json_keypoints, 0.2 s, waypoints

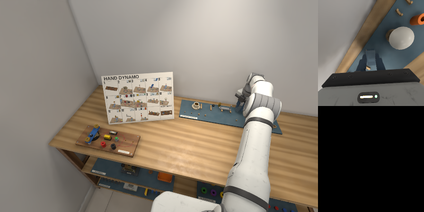R 783 -203 40, 0 0 -100, -75 -66 0, 25. Base. Camera 4 169 730, 69 16 -71, 23 -97 0
{"arm": {"points": [783.4, -203.3, 160.4, 799.8, -188.2, 40.4, 766.2, -217.7, 40.4]}, "base": [0.0, 0.0, 0.000]}

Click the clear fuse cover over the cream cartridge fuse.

{"arm": {"points": [780.2, -197.7, 195.6, 793.9, -185.2, 75.6, 765.7, -209.6, 75.6]}}
